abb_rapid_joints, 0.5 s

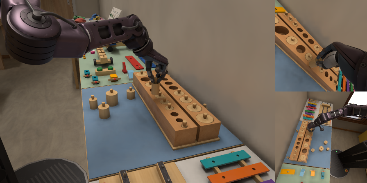R joints -23 52 13 109 32 -58 36, 379 -428 151, -1 -1 -100, 92 -38 0, 5, tips 13 30 105, 20 47 105, 5 49 105, -9 36 48, -18 35 44. Torso joints 758. Base. Camera -116 -827 423, 64 62 -45, 70 -72 -1
MoveAbsJ [-22.7,52.2,13.5,109.4,32.1,-58.5,35.6], vmax, fine, tool0;
g_MoveTo 5.0;
Set_thumb [12.9,30.3,104.5];
Set_index [19.6,46.5,104.9];
Set_middle [5.2,49.3,105.3];
Set_ring [-8.5,35.9,48.1];
Set_little [-18.4,34.6,43.8];
Set_torso [758.4];
Set_base [0.0,0.0,0.0];

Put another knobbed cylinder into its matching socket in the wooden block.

MoveAbsJ [11.4,45.4,-9.8,97.4,25.4,-68.9,37.1], vmax, fine, tool0;
g_MoveTo 0.0;
Set_thumb [12.9,37.2,102.5];
Set_index [19.0,43.9,104.0];
Set_middle [5.0,44.4,103.3];
Set_ring [-8.6,36.0,48.0];
Set_little [-18.2,34.6,43.6];
Set_base [-0.1,-0.1,0.0];
